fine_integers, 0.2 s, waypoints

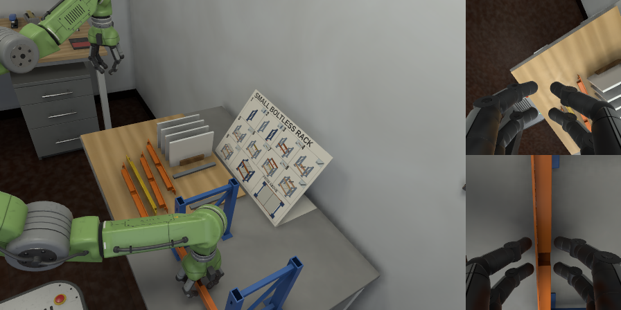R 516 -326 49, 0 0 -100, 100 1 0, 26, tips 18 -21 146, 18 21 146, -18 20 146, -18 -20 146. L 517 414 300, 0 0 -100, 84 -55 0, 14, tips 18 15 147, 18 -15 147, -18 -14 147, -18 15 146. Base. Camera 281 -673 872, 47 60 -65, 85 -52 13
51627,-32640,4852,22057,22293,-10,2585,1850,-2094,14610,1842,2091,14622,-1842,2048,14634,-1842,-2043,14610,51703,41352,30019,27596,14952,-11,1414,1844,1537,14689,1842,-1477,14686,-1842,-1440,14656,-1842,1473,14642,0,0,0

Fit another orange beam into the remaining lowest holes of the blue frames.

51607,-32686,5782,22053,22297,-11,2623,1850,-2111,14608,1842,2118,14617,-1842,2118,14632,-1842,-2057,14605,51688,41353,30029,27598,14953,-13,1432,1844,1526,14689,1842,-1461,14655,-1842,-1457,14630,-1842,1445,14643,-9,-11,-2
